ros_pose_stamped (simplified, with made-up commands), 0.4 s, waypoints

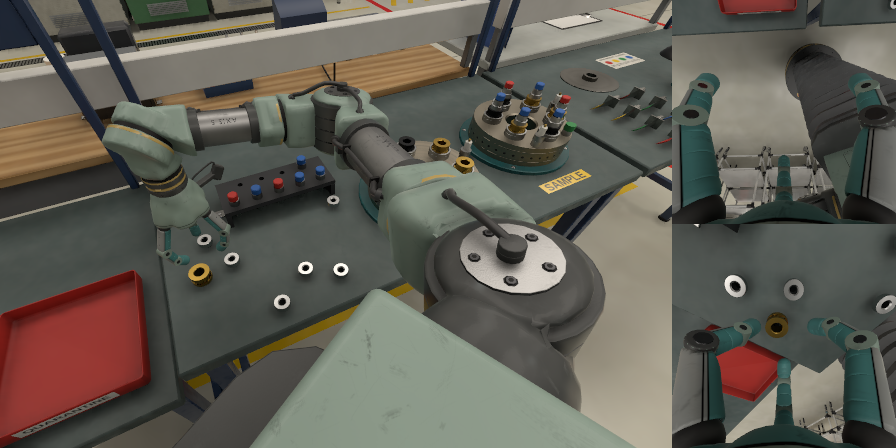R 505 -207 96, -1 0 -100, -91 42 1, 59, tips 0 -38 146, 33 19 147, -32 19 146. L 356 127 364, 0 0 -100, 0 -100 0, 142, tips 0 82 147, 71 -41 147, -71 -41 147. Base. Head -53 49. Camera 74 -63 583, 39 -53 -75, -80 -60 0
right_pose: {position: {x: 0.5049, y: -0.2067, z: 0.0962}, orientation: {x: 0.538, y: -0.843, z: -0.001, w: 0.003}}
right_gripper: {position: 0.0594}
right_thumb: {thumb_x: 0.0000, thumb_y: -0.0376, thumb_z: 0.1463}
right_index: {index_x: 0.0329, index_y: 0.0191, index_z: 0.1471}
right_middle: {middle_x: -0.0324, middle_y: 0.0188, middle_z: 0.1464}
left_pose: {position: {x: 0.3558, y: 0.1275, z: 0.3643}, orientation: {x: -1.000, y: -0.001, z: 0.001, w: 0.000}}
left_gripper: {position: 0.1421}
left_thumb: {thumb_x: 0.0000, thumb_y: 0.0820, thumb_z: 0.1466}
left_index: {index_x: 0.0711, index_y: -0.0410, index_z: 0.1465}
left_middle: {middle_x: -0.0711, middle_y: -0.0410, middle_z: 0.1465}
base: {forward: 0.0000, left: 0.0000, turn_left: 0.000}
head: {pan: -0.925, tilt: 0.849}

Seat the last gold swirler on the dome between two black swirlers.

right_pose: {position: {x: 0.5144, y: -0.1804, z: 0.0462}, orientation: {x: 0.538, y: -0.843, z: -0.002, w: 0.001}}
right_gripper: {position: 0.0593}
right_thumb: {thumb_x: 0.0000, thumb_y: -0.0377, thumb_z: 0.1463}
right_index: {index_x: 0.0326, index_y: 0.0190, index_z: 0.1470}
right_middle: {middle_x: -0.0321, middle_y: 0.0187, middle_z: 0.1463}
left_pose: {position: {x: 0.3557, y: 0.1278, z: 0.3642}, orientation: {x: -1.000, y: -0.001, z: 0.001, w: 0.001}}
base: {forward: 0.0000, left: -0.0001, turn_left: 0.000}
